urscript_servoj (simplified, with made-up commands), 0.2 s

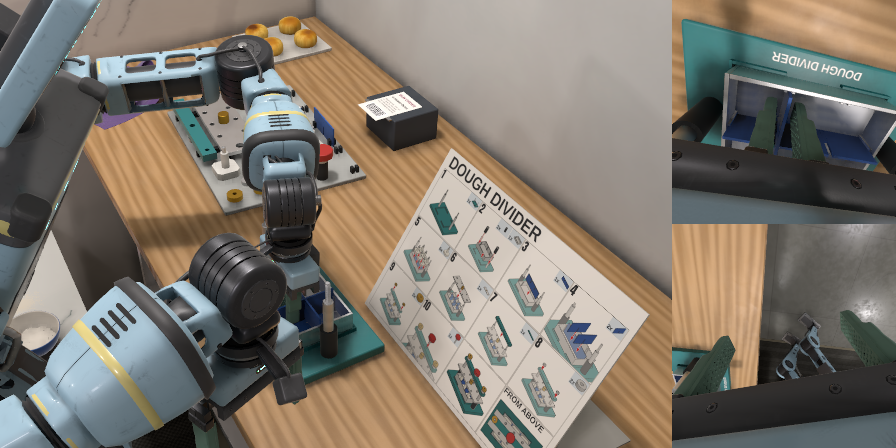R joints 141 64 -93 104 -76 105 -98, 468 -363 1058, 0 0 -100, -64 -77 0, 110. L joints 123 14 -101 94 96 -79 -72, 476 10 873, -4 -2 -100, -50 87 0, 16. Torso joints 385. Base. Camera 577 -953 1789, -2 79 -61, 100 2 -1
right: servoj([2.4647, 1.1137, -1.6167, 1.8152, -1.3230, 1.8283, -1.7190])
right: rq_move(0)
left: servoj([2.1438, 0.2510, -1.7674, 1.6421, 1.6784, -1.3735, -1.2479])
left: rq_move(218)
set_torso([0.385])
set_base([0.000, 0.000, 0.0000])

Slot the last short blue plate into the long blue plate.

left: servoj([2.1559, 0.2535, -1.7552, 1.6455, 1.6899, -1.3879, -1.2477])
set_base([0.000, 0.000, 0.0001])
